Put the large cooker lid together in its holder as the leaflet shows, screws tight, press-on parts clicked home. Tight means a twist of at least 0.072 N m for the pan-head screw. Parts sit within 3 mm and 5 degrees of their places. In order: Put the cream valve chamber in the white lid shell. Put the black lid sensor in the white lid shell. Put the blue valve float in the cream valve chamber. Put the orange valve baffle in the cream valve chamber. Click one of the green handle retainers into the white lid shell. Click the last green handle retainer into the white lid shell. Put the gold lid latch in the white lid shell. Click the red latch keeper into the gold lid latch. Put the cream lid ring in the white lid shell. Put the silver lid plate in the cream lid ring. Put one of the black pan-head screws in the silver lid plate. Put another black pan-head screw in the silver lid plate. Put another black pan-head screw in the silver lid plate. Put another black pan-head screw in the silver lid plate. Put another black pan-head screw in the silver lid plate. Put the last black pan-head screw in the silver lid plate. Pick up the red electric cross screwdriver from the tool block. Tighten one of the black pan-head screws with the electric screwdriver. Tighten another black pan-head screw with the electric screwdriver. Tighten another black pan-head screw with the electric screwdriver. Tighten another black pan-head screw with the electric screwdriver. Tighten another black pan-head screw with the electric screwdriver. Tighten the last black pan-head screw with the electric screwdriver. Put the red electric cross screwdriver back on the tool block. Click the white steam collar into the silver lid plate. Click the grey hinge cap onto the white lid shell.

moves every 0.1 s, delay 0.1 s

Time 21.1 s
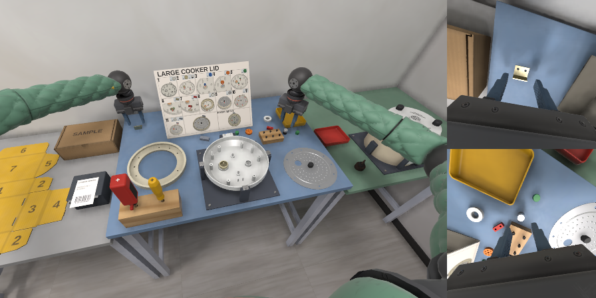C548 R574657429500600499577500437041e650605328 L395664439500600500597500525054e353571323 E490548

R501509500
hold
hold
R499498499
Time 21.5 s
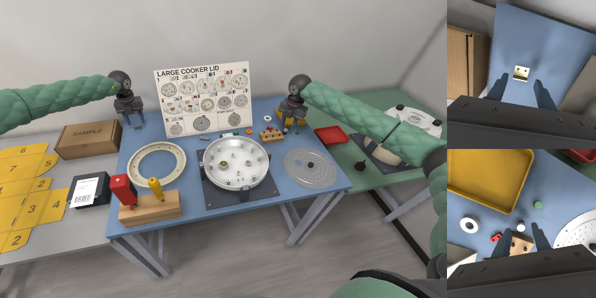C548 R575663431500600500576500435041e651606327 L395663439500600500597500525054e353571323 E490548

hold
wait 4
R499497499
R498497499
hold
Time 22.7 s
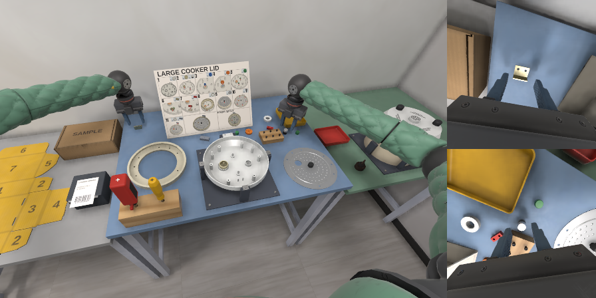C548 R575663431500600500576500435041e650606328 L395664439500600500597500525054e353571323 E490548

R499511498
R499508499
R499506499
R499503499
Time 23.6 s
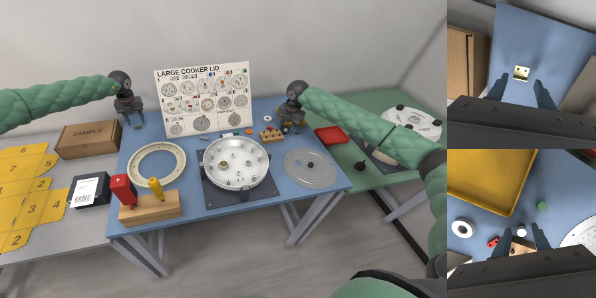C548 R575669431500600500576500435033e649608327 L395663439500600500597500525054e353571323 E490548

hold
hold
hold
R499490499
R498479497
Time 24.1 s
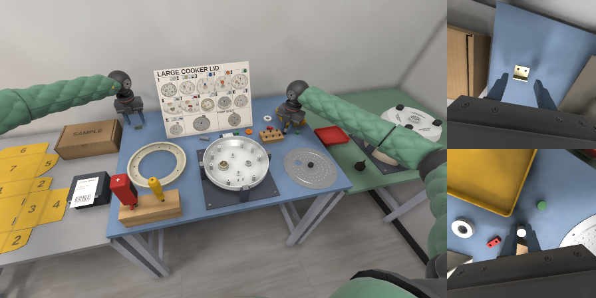C548 R575669431500600500576500435019e649608327 L395664439500600500597500525054e353571323 E490548

R492466490
R483460478
R473460467
R466465458e498497504 L499498498
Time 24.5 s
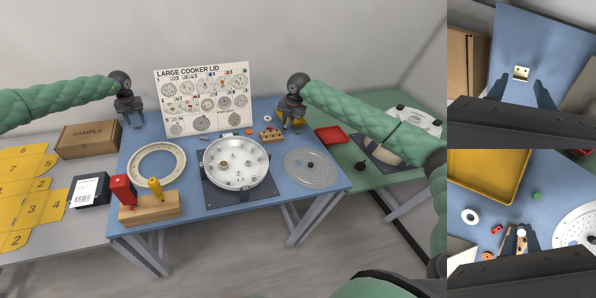C548 R571657426500600500576500435019e651605327 L395664439500600500597500525054e353571323 E490548

R461472453e496500504
R460477452e493504505
R459481452e489508507
R458484451e486511508
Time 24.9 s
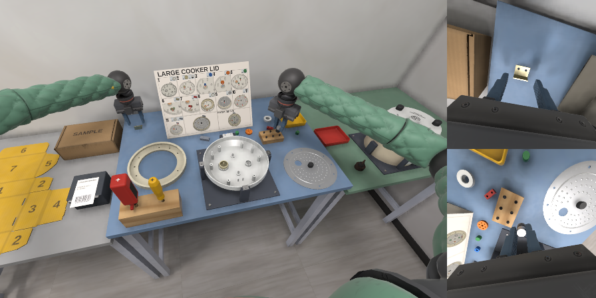C548 R556645408500600501576500435019e653604327 L395663439500600500597500525054e353571324 E490548

R456488451e482513510
R455493450
R456501453
R458510456e480508515
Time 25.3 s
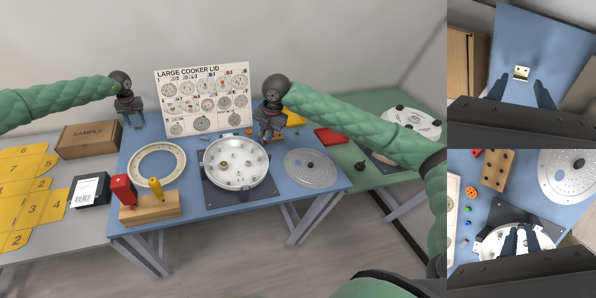C548 R539641388500600501576500435019e648608329 L395664439500600500597500525054e353571324 E490548

R470519468e486503512
R481524480e489508505
R491522490
R498513497
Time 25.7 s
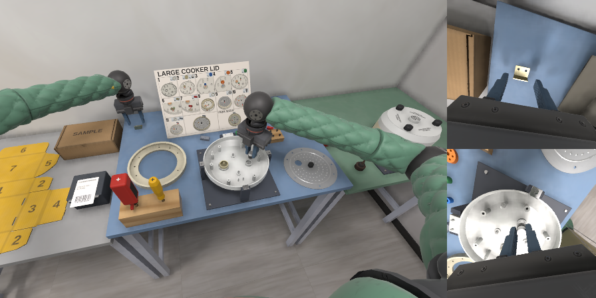C548 R526648374500600500576500435019e643611332 L395664439500600500597500525054e354571324 E490548

hold
R500500499
hold
hold
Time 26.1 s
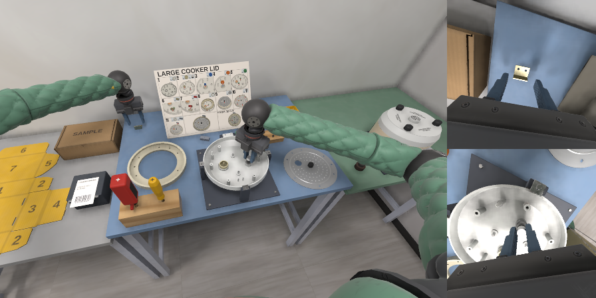C548 R525652374500600500576500435019e643613331 L395663439500600500597500525054e353571324 E490548

hold
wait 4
R501499499
hold
hold
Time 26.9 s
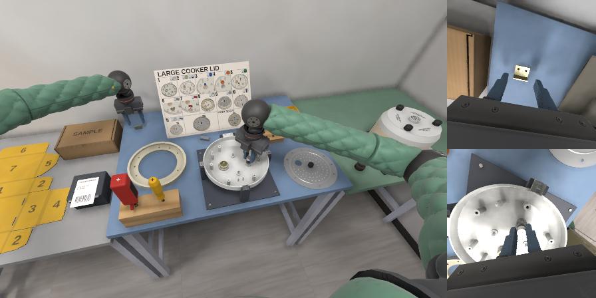C548 R525652374500600500576500435019e643613331 L395664439500600500597500525054e354571324 E490548

R500499499
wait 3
R499500499
R499502499
R500503499
R500504499
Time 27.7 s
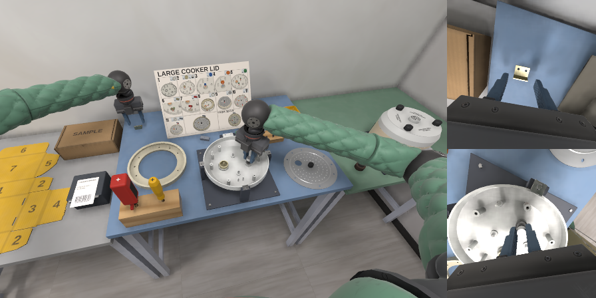C548 R525653374500600500576500435019e643613331 L395664439500600500597500525054e354571324 E490548

R500504499
R500504499
R500504499
R500504499
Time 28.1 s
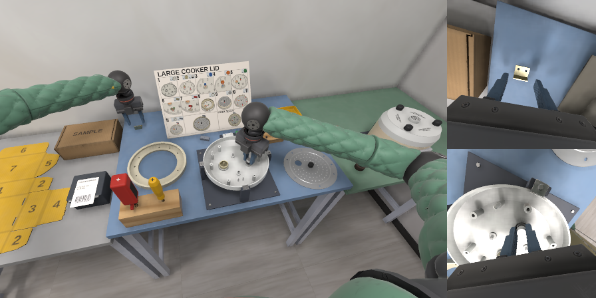C548 R525655374500600500576500435019e643614330 L395664439500600500597500525054e354571324 E490548

R499503499
R500499499
L500499499
hold
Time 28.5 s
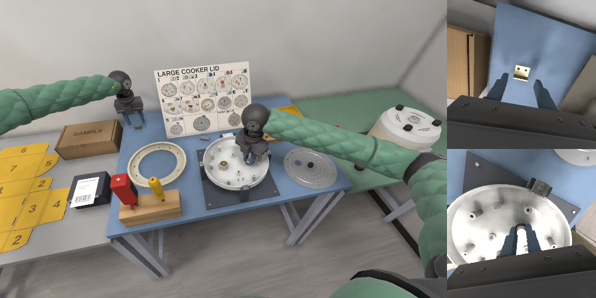C548 R525656374500600500576500435019e643614330 L395664439500600500597500525054e354571324 E490548

hold
hold
hold
R499499498500500500510
R499499498500500500508
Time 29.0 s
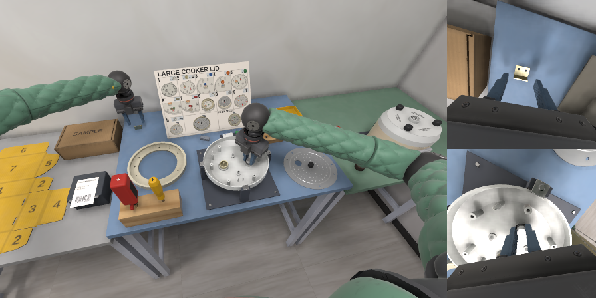C548 R525656374500600500576500435019e643614330 L395664439500600500597500525054e354571324 E490548

hold
R500498499
R500494499
R501484500
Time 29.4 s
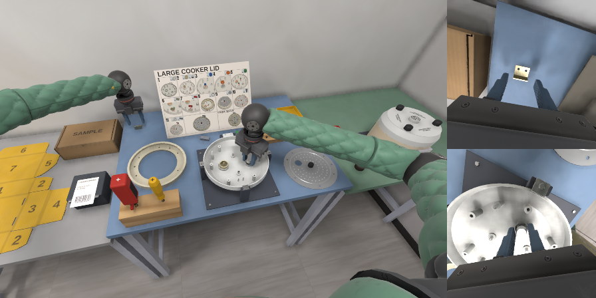C548 R525656374500600500576500435027e643614330 L395664439500600500597500525054e354571324 E490548

R499474505500499500500
R496468516500498500500
R493468530500496500511
R489476545500494500500
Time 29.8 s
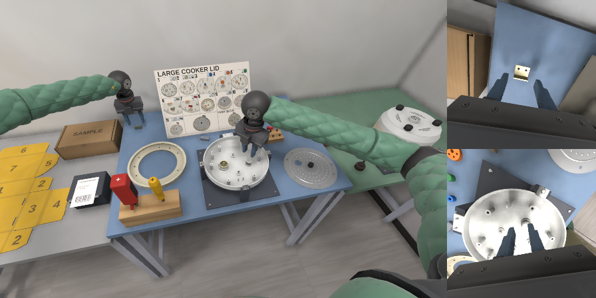C548 R524645379500600500577500436027e641612333 L395663439500600500597500525054e353571324 E490548

R486486555500491499500
R483499557500489500500e465494529
R481508557501489500500e463496527
R479518554501489500500e461501524
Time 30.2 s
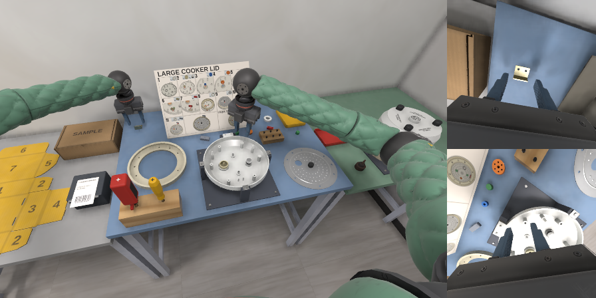C548 R518641402500600499585499448038e631608344 L395664439500600500597500525054e354571323 E490548

R478526548501489500500e459505521
R476535541501489500500e458509518
R478539531501491500500e462511513
R483538518501495500500
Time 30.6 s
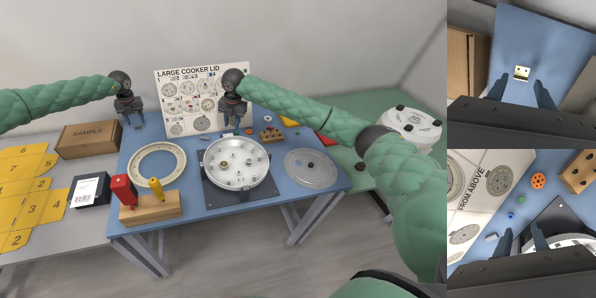C548 R508654421500600499592499461038e616609352 L395664439500600500597500525054e354571323 E490548

R490531508501497500500
R496520501
R500509499
R501502499
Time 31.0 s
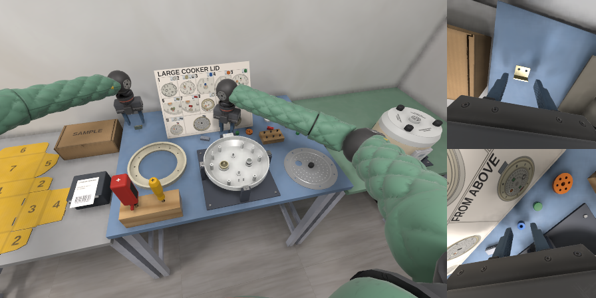C548 R505665425501600499594499465038e609613353 L396664438500600500597500525054e354571323 E490548

hold
hold
hold
hold
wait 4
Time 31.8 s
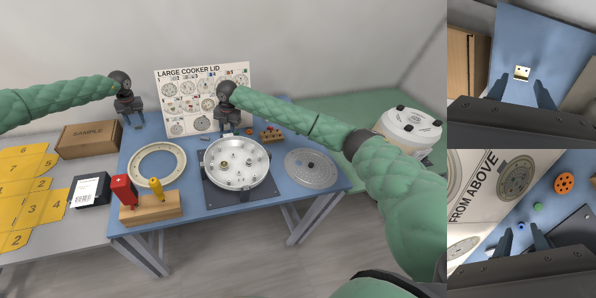C548 R505666425501600500594499465038e609614353 L396664439500600500597500525054e354571323 E490548

R501499499
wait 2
R501502498
R501506498
R500508498
R500506499
